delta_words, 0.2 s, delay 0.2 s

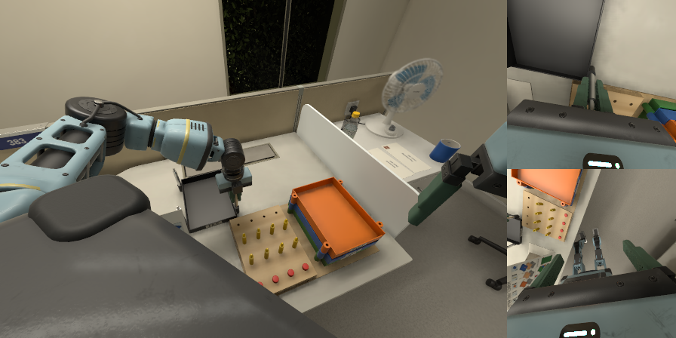R 251 204 101, 0 100 0, 84 0 -54, 110. L -65 570 438, -1 100 0, 94 1 35, 13. Base. Head 32 44. Camera 658, 0 69 72, 100 0 0

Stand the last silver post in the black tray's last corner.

R right 0 L down 11 tipaway 0 close 13
